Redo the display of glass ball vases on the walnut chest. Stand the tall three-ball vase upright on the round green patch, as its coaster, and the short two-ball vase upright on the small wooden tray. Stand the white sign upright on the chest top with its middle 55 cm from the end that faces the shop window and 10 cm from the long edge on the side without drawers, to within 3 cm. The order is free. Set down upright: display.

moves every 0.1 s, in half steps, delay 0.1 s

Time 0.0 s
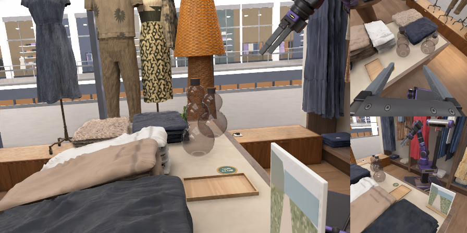C513 R576503496445575538557500582080e677465530

hold
R497500500
R491502505500500503500
R477504510501500506500
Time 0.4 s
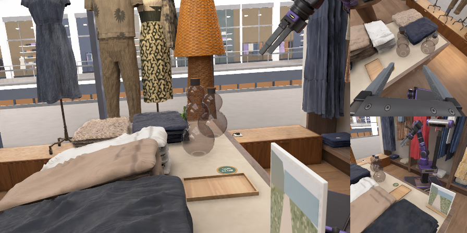C513 R576503496445575538557500582080e677465530

R462508518501498508500
R449512525501496511500e500498497
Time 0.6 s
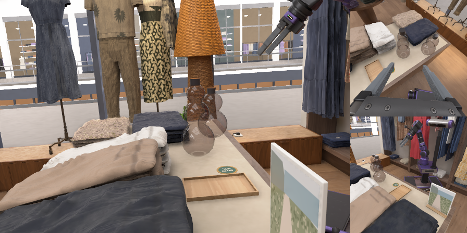C513 R574503497444574538557501582080e676465530

R438514535500496516500e502498494
R429514543503494518500e501498493
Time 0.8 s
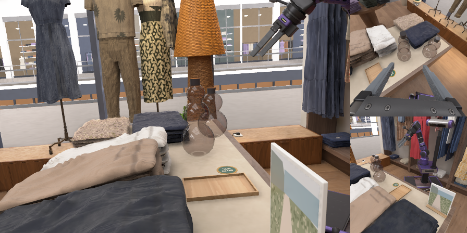C513 R568505500441571538556503583080e676465530

R425514552505492519500e499498494
R424514559507488521500e501498496
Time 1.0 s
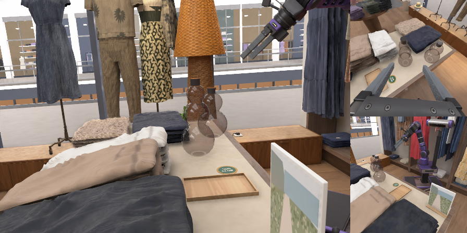C513 R560506505435567537554506584080e676465529

R423518567507486521500e501498496
R430520572509484520500e499498494
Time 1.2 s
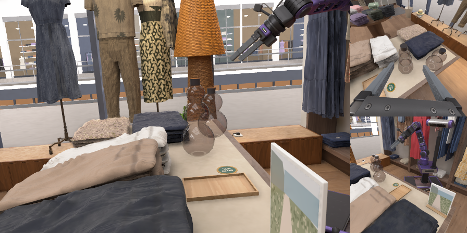C513 R552508511429561536550508586080e676465528

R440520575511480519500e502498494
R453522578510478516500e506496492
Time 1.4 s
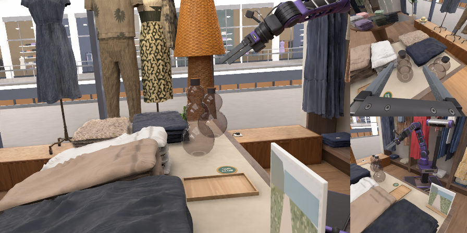C513 R544510519423554534545508589080e675465528

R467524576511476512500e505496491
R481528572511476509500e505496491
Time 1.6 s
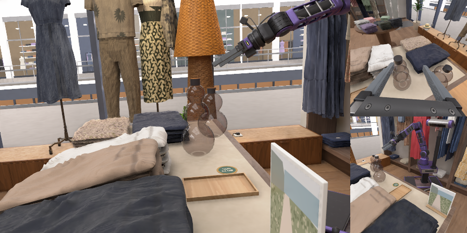C513 R538512527418548529537507593080e675464527

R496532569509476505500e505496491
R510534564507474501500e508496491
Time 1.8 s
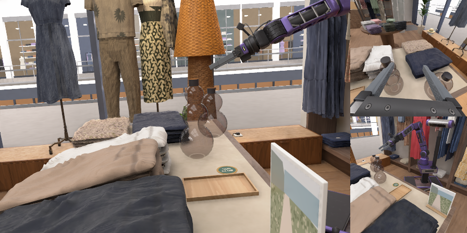C513 R536515535414545524528504596080e676464526

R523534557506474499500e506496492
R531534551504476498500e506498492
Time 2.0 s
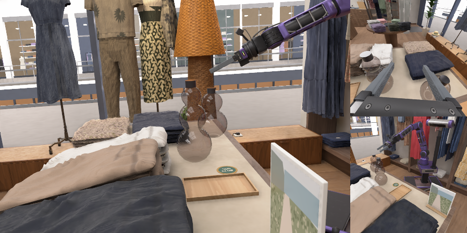C513 R537519542412544516519501598080e676464525

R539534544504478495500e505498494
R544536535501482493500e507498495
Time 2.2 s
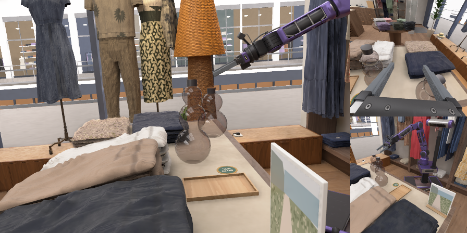C513 R540523548411544509510499600080e677463524

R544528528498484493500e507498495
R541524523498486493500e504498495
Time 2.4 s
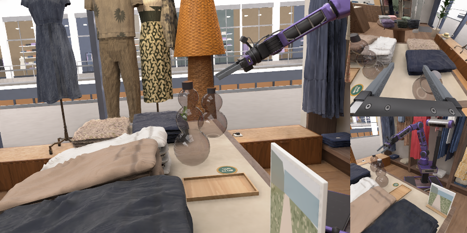C513 R544527552411546503503499600080e678463524

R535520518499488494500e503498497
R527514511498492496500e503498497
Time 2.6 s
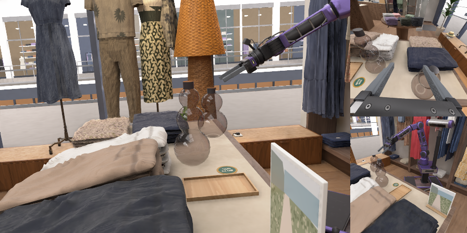C513 R549529555412548498497499600080e679463523

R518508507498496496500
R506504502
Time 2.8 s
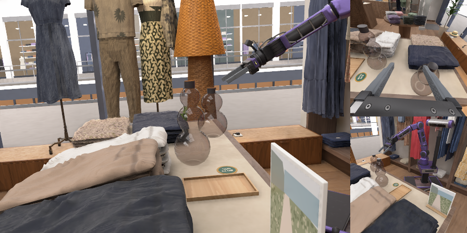C513 R552531556413549495494500600080e679463523

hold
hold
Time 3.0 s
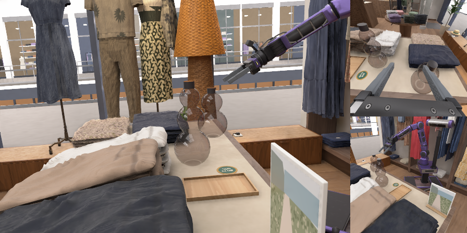C513 R553531556414550494493500600080e679463523

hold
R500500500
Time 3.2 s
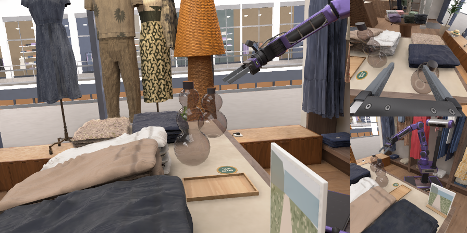C513 R553531556414550494493500600080e679463523

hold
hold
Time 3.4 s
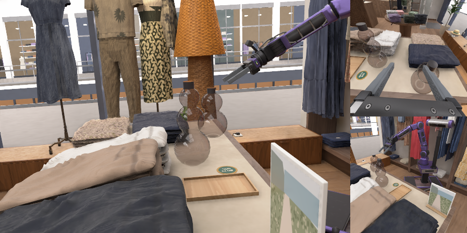C513 R553531556414550494493500600080e679463523

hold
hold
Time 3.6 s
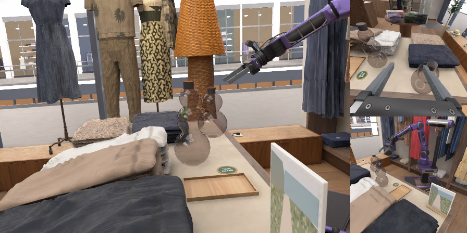C513 R553531556414550494493500600080e679463523

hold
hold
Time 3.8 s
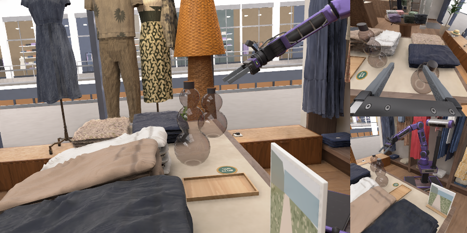C513 R553531556414550494493500600080e679463523

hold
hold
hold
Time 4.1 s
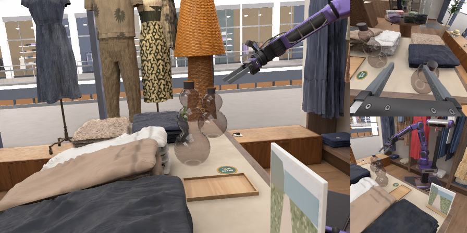C513 R553531556414550494493500600080e679463523

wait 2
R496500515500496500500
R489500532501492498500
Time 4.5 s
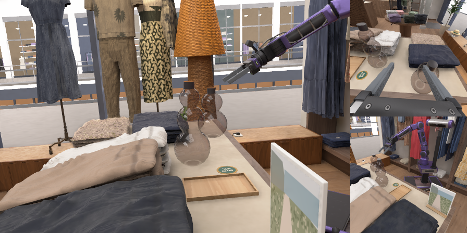C513 R553531556414550494493500600080e679463523

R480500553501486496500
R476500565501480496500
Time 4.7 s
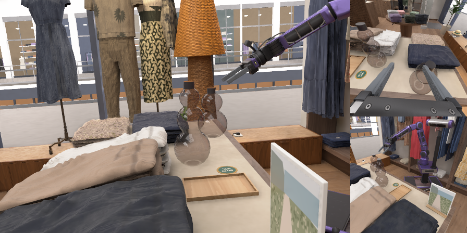C513 R552531560414551492490500600080e678464527

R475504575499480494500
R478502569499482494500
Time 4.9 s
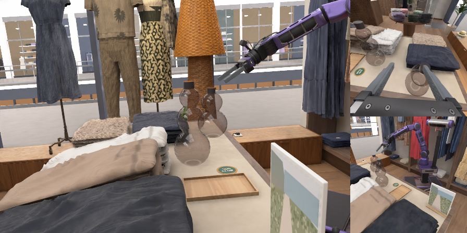C513 R549531567416552486483500599080e674467534

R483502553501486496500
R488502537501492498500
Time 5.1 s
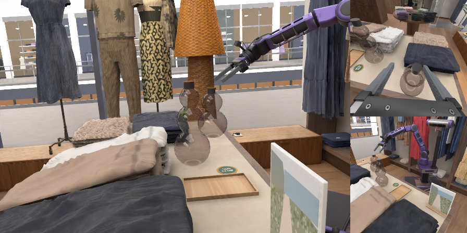C513 R546531574419554480476501597080e670472542

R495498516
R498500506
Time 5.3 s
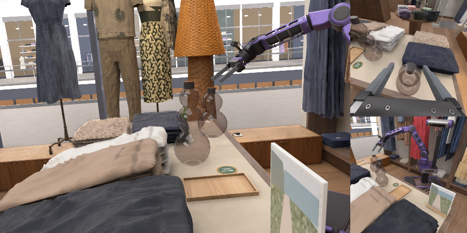C513 R545532579420555477473500596080e667475545

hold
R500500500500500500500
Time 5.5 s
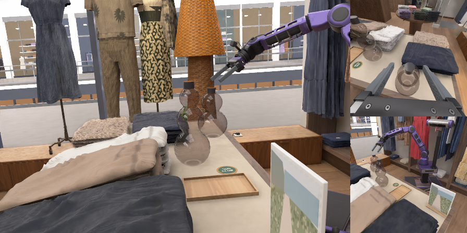C513 R545532579420555477473500596080e667475546

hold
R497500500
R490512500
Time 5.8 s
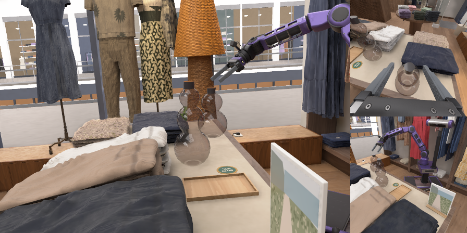C513 R545532579420555477472500596080e667475546

R481528498500500500483
R473544496
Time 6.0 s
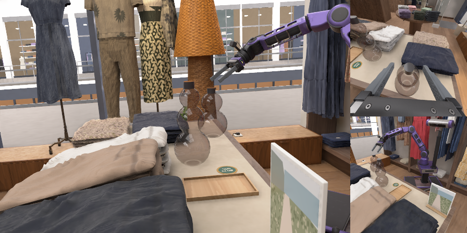C513 R544533579420555477472500596080e666476547

R468548495
R474542497
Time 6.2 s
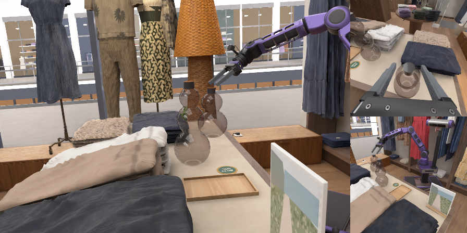C513 R541537579420555477472500596063e664478548

R484528497
R493514499
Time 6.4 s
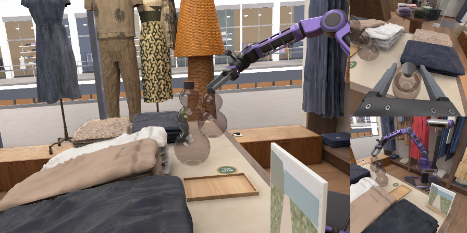C513 R538542578420555477472500596063e662480550

hold
hold
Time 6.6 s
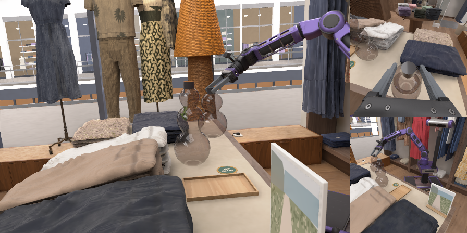C513 R537544578420555477472500596063e661481551

R500500500500500500460
R500500500500500500460
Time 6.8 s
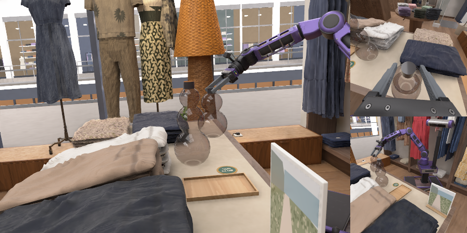C513 R537544578420555477472500596063e661481551

R500500500500500500460
R500500500500500500460
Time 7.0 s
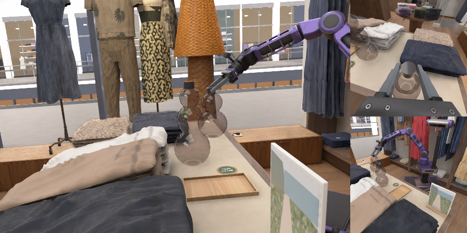C513 R537544578420555477472500596039e661481551

R500500500500500500490
R500500500500500500490
R500496500500500500490
R500484500
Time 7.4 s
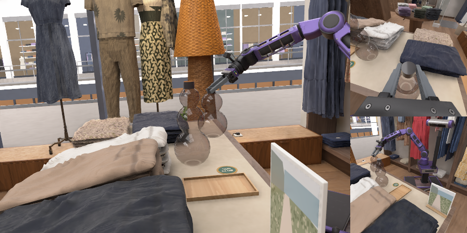C513 R537544578420555477472500596038e661481551

R500468500
R500458500
